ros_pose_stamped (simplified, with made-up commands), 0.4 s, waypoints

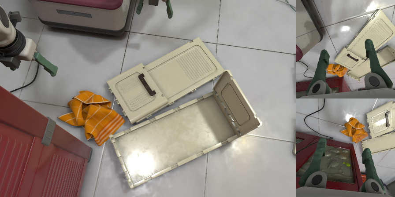R 546 29 368, 0 0 -100, 0 100 0, 100. L 207 319 238, 0 0 -100, 0 100 0, 100. Camera 805 393 1003, -33 -5 -94, -16 99 0
right_pose: {position: {x: 0.5456, y: 0.0286, z: 0.3680}, orientation: {x: 0.000, y: -1.000, z: 0.000, w: 0.000}}
right_gripper: {position: 0.1000}
left_pose: {position: {x: 0.2073, y: 0.3193, z: 0.2380}, orientation: {x: 0.000, y: -1.000, z: 0.000, w: 0.000}}
left_gripper: {position: 0.1000}

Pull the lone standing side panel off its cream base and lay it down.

right_pose: {position: {x: 0.5456, y: 0.0285, z: 0.3588}, orientation: {x: 0.000, y: -1.000, z: 0.000, w: 0.000}}
left_pose: {position: {x: 0.2073, y: 0.3194, z: 0.2279}, orientation: {x: 0.000, y: -1.000, z: 0.000, w: 0.000}}
